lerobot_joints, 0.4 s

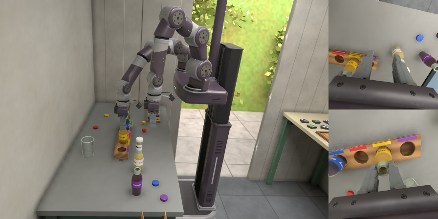R joints -44 69 11 57 0 43 45, 432 173 136, -1 -1 -100, 1 100 -1, 25. L joints 27 14 37 123 0 6 -27, 280 300 224, -1 0 -100, 1 100 0, 44. Torso joints 826. Base. Camera 334 1348 744, -9 -92 -39, -99 7 8
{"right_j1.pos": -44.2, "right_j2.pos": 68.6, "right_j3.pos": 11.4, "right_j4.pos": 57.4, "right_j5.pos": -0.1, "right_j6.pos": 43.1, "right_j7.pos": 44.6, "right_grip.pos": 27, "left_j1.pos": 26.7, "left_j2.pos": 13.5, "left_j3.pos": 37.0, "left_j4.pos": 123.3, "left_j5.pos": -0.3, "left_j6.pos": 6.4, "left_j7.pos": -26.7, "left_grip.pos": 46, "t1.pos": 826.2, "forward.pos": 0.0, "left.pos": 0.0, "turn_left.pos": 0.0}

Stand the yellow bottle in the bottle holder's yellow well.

{"right_j1.pos": -44.2, "right_j2.pos": 70.6, "right_j3.pos": 11.3, "right_j4.pos": 56.0, "right_j5.pos": -0.1, "right_j6.pos": 42.6, "right_j7.pos": 44.7, "right_grip.pos": 0, "left_j1.pos": 26.7, "left_j2.pos": 13.6, "left_j3.pos": 37.0, "left_j4.pos": 123.2, "left_j5.pos": -0.3, "left_j6.pos": 6.4, "left_j7.pos": -26.7, "left_grip.pos": 46, "t1.pos": 826.2, "forward.pos": 0.0, "left.pos": 0.0, "turn_left.pos": 0.0}
